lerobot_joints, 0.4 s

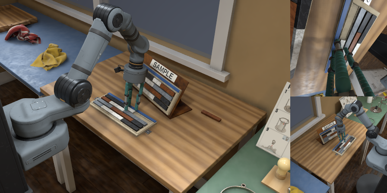R joints 16 -22 35 109 -13 54 20, 517 -10 35, -18 -1 -98, -48 -87 9, 40. Torso joints 742. Base. Camera -255 -853 875, 59 57 -57, 70 -71 1
{"j1.pos": 16.2, "j2.pos": -21.8, "j3.pos": 35.4, "j4.pos": 108.5, "j5.pos": -13.4, "j6.pos": 54.1, "j7.pos": 20.0, "grip.pos": 31, "t1.pos": 741.9, "forward.pos": 0.0, "left.pos": 0.0, "turn_left.pos": 0.0}

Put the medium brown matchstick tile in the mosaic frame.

{"j1.pos": 16.9, "j2.pos": -21.6, "j3.pos": 32.2, "j4.pos": 108.4, "j5.pos": -15.1, "j6.pos": 57.2, "j7.pos": 17.6, "grip.pos": 31, "t1.pos": 741.9, "forward.pos": 0.0, "left.pos": 0.0, "turn_left.pos": 0.0}
